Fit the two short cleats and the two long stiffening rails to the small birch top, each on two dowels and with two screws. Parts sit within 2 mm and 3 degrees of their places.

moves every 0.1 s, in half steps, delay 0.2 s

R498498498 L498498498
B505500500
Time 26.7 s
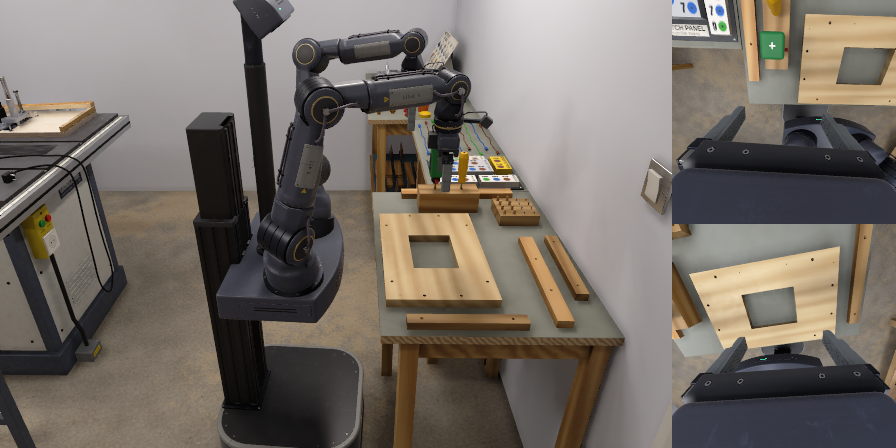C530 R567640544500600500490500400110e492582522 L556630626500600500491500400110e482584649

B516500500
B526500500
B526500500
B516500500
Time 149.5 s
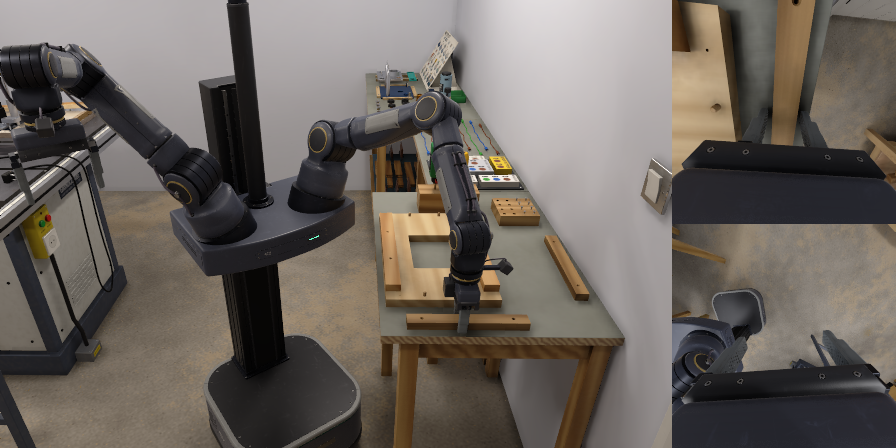C530 R375608468500600500417500445110e358568543 L571704484500600500497500400046e560598546

hold
L500498502500500500466
hold
hold
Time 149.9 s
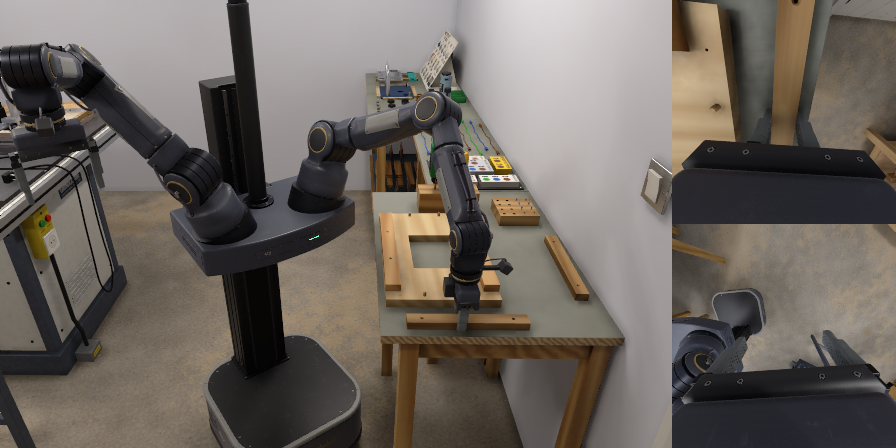C530 R375608468500600500417500445110e358568543 L571704484500600500497500400032e560598546

L498490502
L498478502
L500464502e502484512
L500448502e500476516
L497446510
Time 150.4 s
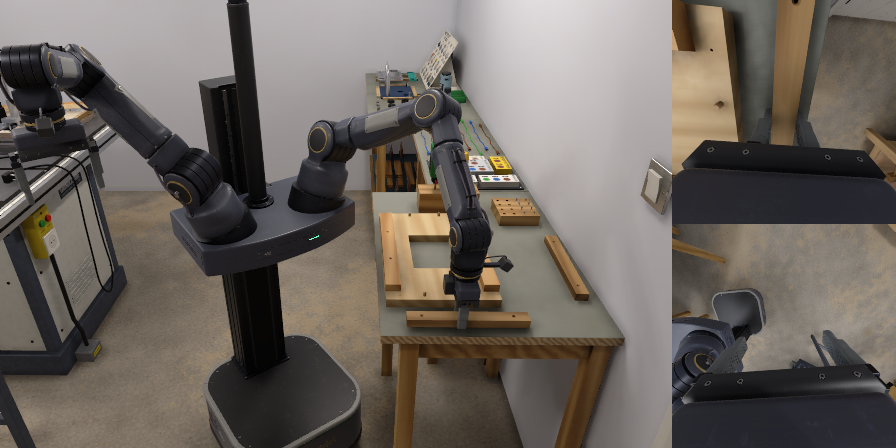C530 R375608468500600500417500445110e358568543 L571701484500600500497500400032e560597546

L489450524
L481462543
L472476562
L469490571500498500500
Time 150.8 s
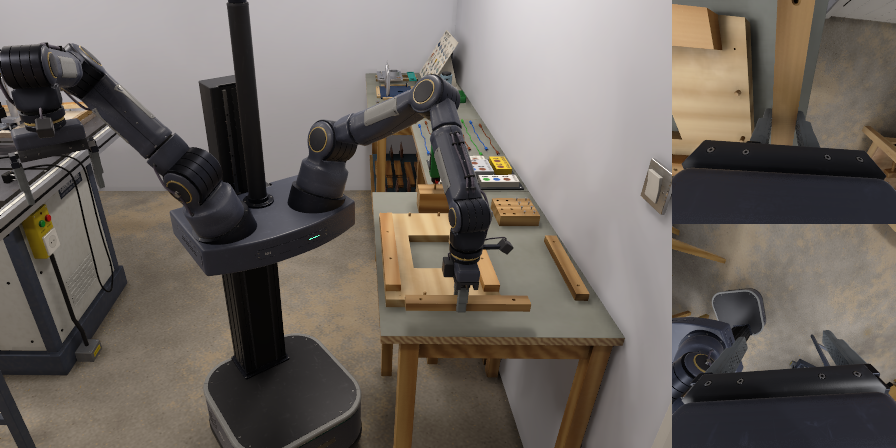C530 R375608468500600500416500445110e358567543 L569691488500600500497500400032e559590551

L470498566
L475502554
L483506537
L491506521
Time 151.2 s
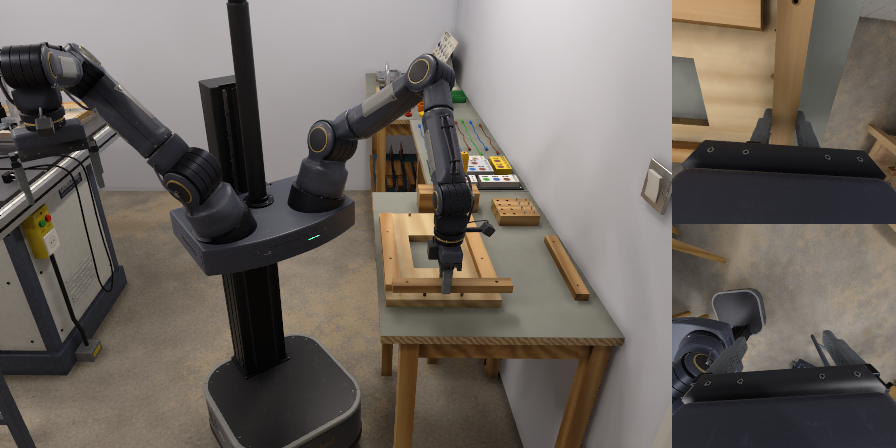C530 R375608468500600500416500445110e358567543 L563689501500600500498500400032e557580560

L497502510
hold
hold
hold
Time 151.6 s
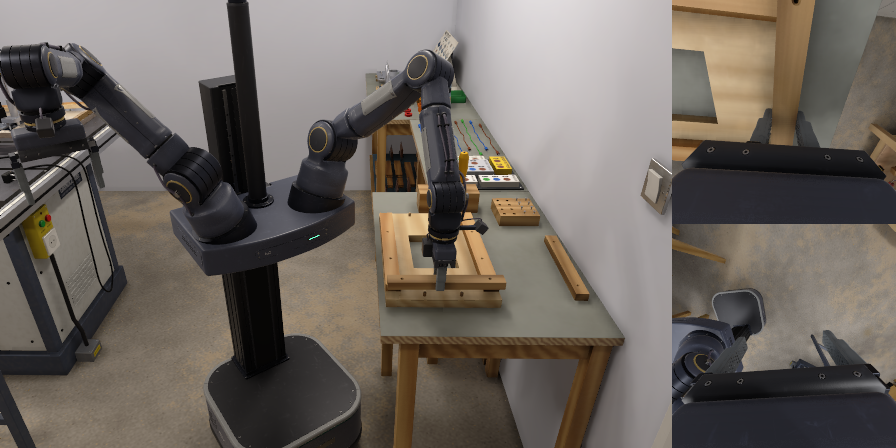C530 R375608468500600500417500445110e358567542 L561690505500600500498500400032e556578562

L496504501e506508501
L494512499e508512497
L496514501e505510491
L500512502e503508492
L501510504e501506496
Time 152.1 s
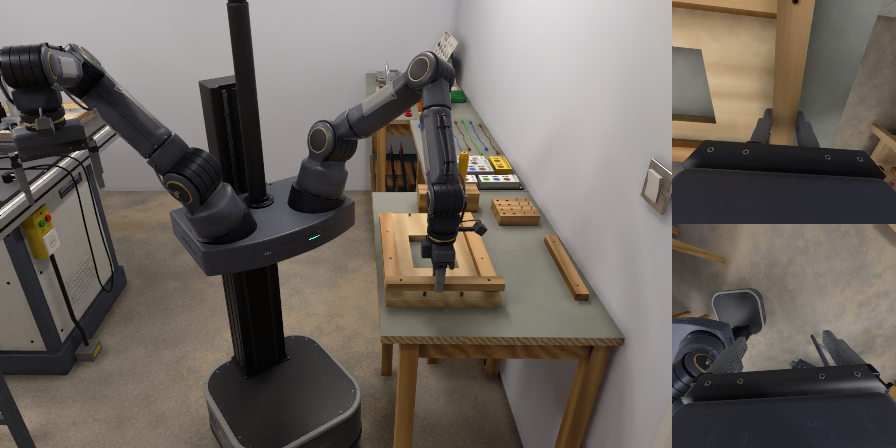C530 R375608468500600500416500445110e358567543 L560692505500600500498500400032e557579562

L501508506e502506498
L499508504e502504498
L498510502e503506494
L500514502e503510492
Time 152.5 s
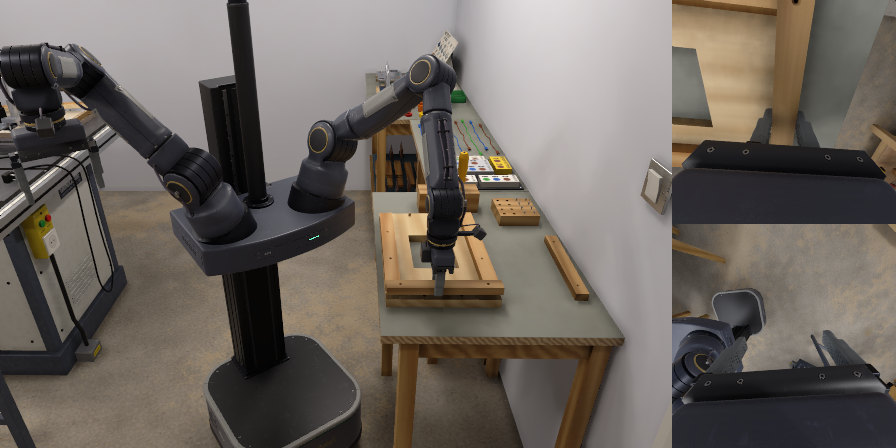C530 R375608468500600500416500445110e358567543 L560694505500600500498500400032e558581561

L500518502e503510492
L500516502e503510492
Le503508494
hold
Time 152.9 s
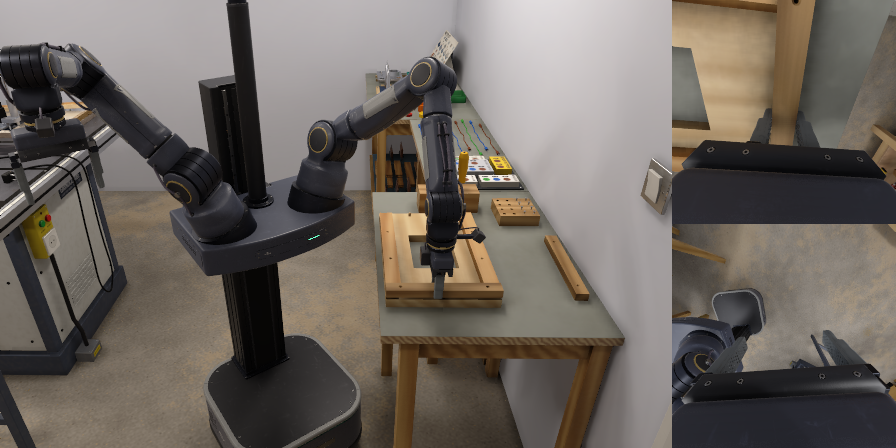C530 R375608469500600500416500445110e358567543 L560697505501600500497500400032e558582560

hold
L500514502500500502510
L500514502500500502508
hold
hold
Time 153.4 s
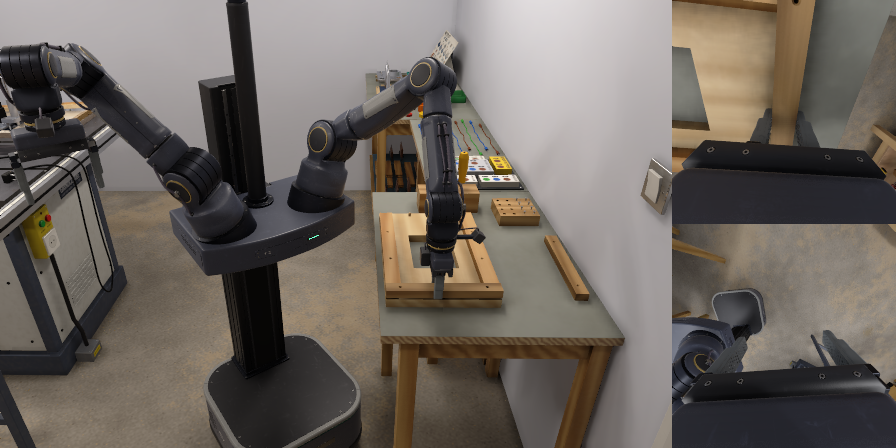C530 R374608469500600500417500445110e358567543 L560697505500600500497500400032e558582559

hold
hold
L498480502
L500454502
